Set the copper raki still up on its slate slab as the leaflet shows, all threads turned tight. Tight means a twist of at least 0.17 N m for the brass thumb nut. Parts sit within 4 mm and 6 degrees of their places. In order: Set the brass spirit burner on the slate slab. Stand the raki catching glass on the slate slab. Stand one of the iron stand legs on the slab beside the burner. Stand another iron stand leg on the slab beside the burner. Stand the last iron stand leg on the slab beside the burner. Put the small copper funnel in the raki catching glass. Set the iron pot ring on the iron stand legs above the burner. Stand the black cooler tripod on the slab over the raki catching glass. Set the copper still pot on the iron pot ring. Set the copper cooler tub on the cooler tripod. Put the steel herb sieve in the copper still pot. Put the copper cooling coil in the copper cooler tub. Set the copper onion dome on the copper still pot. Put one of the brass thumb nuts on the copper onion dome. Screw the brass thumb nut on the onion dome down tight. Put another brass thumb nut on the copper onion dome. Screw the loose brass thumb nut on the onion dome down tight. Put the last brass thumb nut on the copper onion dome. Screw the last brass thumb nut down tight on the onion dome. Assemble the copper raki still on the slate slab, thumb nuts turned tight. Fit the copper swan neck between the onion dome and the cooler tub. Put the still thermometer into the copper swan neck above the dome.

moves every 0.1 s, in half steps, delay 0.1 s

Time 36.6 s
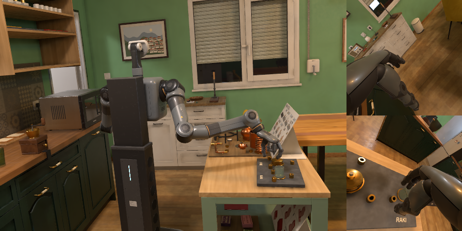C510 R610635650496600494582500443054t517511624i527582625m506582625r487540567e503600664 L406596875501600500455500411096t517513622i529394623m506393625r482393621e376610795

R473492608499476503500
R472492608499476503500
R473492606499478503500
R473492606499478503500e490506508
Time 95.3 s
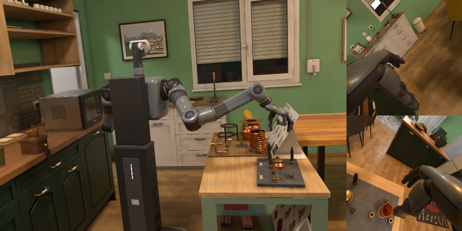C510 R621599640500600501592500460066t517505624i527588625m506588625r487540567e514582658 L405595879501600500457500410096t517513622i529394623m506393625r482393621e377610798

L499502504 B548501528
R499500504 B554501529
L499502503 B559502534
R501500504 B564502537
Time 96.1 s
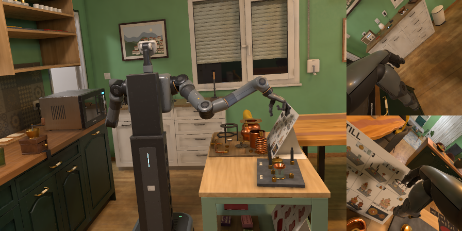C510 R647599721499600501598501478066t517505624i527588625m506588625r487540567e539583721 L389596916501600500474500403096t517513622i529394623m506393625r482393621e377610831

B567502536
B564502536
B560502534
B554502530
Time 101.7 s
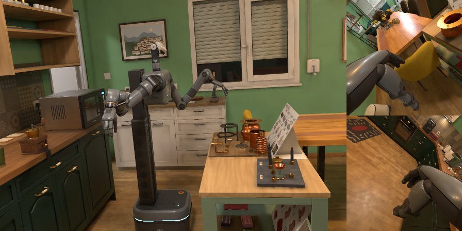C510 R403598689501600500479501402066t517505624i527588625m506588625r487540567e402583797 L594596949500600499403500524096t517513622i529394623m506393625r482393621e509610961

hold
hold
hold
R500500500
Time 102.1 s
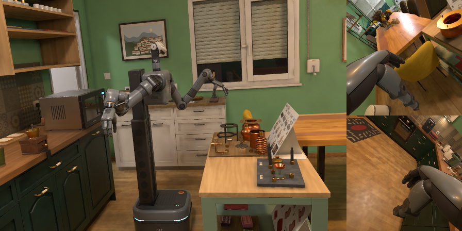C510 R403598689500600500479500402066t517505624i527588625m506588625r487540567e401583797 L595596949500600499403500524096t517513622i529394623m506393625r482393621e510610960

hold
hold
L500500500
hold
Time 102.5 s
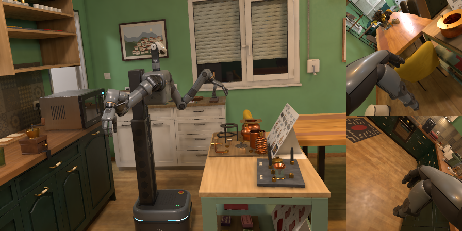C510 R403598689500600500479500402066t517505624i527588625m506588625r487540567e401583797 L594596949500600499403500524096t517513622i529394623m506393625r482393621e509610961

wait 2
Lm500512501r501507501
Lm500543489r503532498
Li500501500m500559465r505561475
Lm500546455r504557450
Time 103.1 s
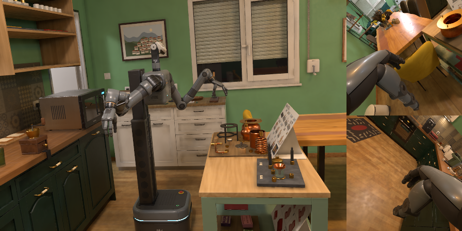C510 R403598689500600500479500402066t517505624i527588625m506588625r487540567e401583797 L594596949500600499403500524096t517513622i529394623m506400625r482397622e509610961

Lm500522465r502534453
hold
Lm500502493r500501492
Lm500500495r500500495
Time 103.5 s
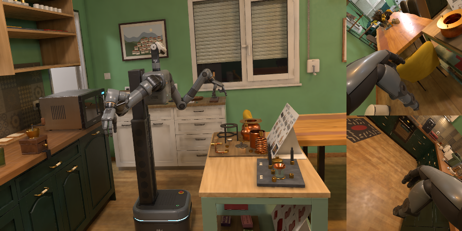C510 R403598689500600500479500402066t517505624i527588625m506588625r487540567e401583797 L594596949500600499403500524071t517513622i529395624m506455581r487460575e509610961

Ri500501500 Lm500500496r500499495
Rt500497500i500505500m500491498
Rt500490500i501511500m500469484
Rt500485499i501514499m500461465
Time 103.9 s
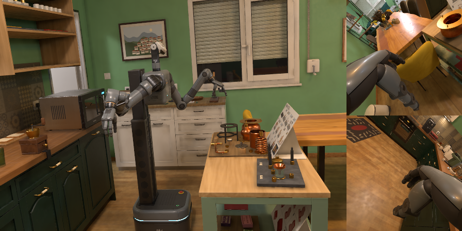C510 R403598689500600500479500402067t517505624i527588625m506588625r487540567e401583797 L594596949500600499403500524071t517513622i529395624m506456575r487460567e509610961

Rt500485498i501512498m500467455
hold
hold
Rm500499494
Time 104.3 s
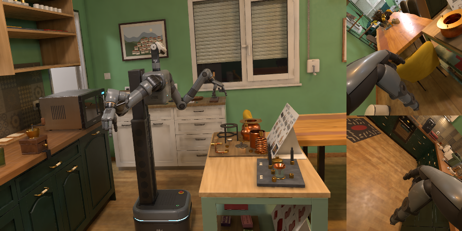C510 R403598689500600500479500402070t517488622i529604624m506545580r487540567e401583797 L594596949500600499403500524071t517513622i529395624m506456575r487460566e509610961

hold
R513500506500498500500t500505502i499490502m500500499 L500504494500504500500t500495501i499510501
R536504517500494500500t500510502i498484501 L501516478500514500500t500490502i499515501
R562506529500490500500t500511502i498484498 L503528461500524500500t500490501i499515497
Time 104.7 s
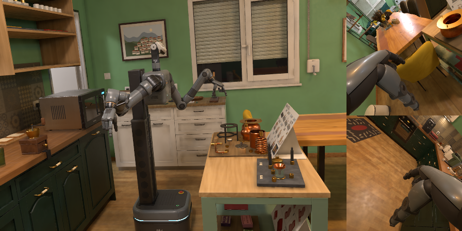C510 R404598690500600500480500402069t517487622i529603624m506544575r487540567e401583797 L594596949500600499403500525069t517512622i529397624m506456575r487460566e509610960

R585508539500486500500t500510501i499488493 L504538447500532500500t500488500i499513491
R597510545500484500500t500510497i499489486 L505542438500536500500t500489494i499513485
R602510546500482500500t500510493i499489487 L504544437500536500500t500487489i499511488
R602510546502482499500t500511487i499491491 L504544435500536500500t500488485i499510493
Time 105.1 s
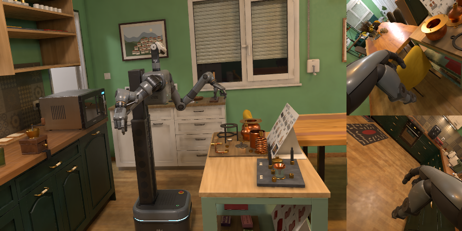C510 R418600696500600500488500401048t517499624i527585620m506544575r487540567e403588802 L595602940500600500410500543047t517499623i527416619m506456575r487460566e507612959

R599508545502482499500t501511486i500497497 L502544435498538501500t500489489i499509498
R600510546502482499500t501510490i500498499 L503542437498538501500t500490494i499505500
R602510546502482499500t500504502i499494499m500500499r500500499e510512503 L504542437499538498500t500494499i500502499
R602510546502482499500t500497501i500499500m500501500r500501500e509508497 L504544437499538498500t500492498i499510497m500500498r500500499
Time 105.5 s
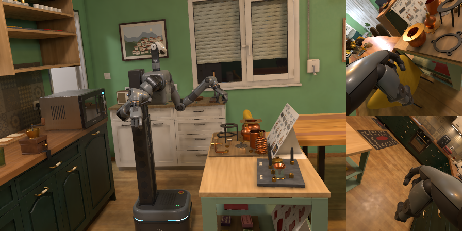C510 R443602707500600500503500400027t518516609i527575609m506544575r487540567e405593805 L595613924499600499427500568023t517483608i526430609m506456575r487460566e507612957

R599508545500482500500t499501498i500502500r500500501 L504544437500538500500t500498500i500502500m500500501r500500501
R599510545500482500500t501511494i500495498m500500498r500500499 L504544437500538500500t500498500i500500501m500500501
R602510546502484499500t500499498i500501500m500499500r500499500 L503544437500538500500t500499499i500500501m500500501r500500501
R602510546502484499500t500500499 L502542435498536501500t500499500i500498501e521496475
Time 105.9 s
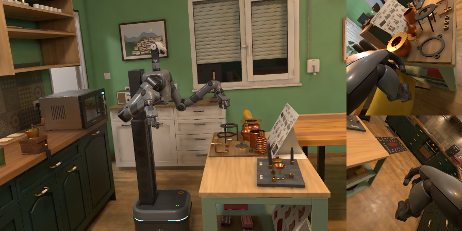C510 R465604717500600500516500401024t517519608i526573608m506544575r487540567e408595803 L596622911499600500450500586016t517477608i526433609m506456575r487460567e510612955

R600510546500482500500m500500501r500500501 L502542435498536501500i500499500
R599510549500482500500 L504544435499538498500
R596508554502484499500t500501500 L504544437499538498500
R594508559502486499500e527506469 L504544437500536500500
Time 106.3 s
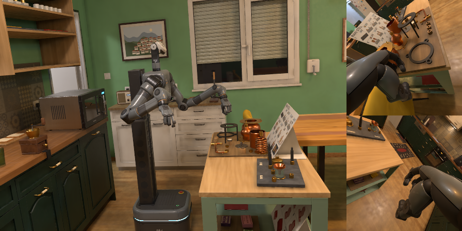C510 R486607727499600500528501404024t517518607i526574609m506544575r487540567e414598798 L597632897499600499476500597016t517476608i526432609m506456575r487460567e515610950

R592510564499486498500 L503542437500536500500
R587510568499486498500 L503542437500538500500
R582510572502488499500 L503542437500538500500
R579510576502490499500 L504544437500536500500
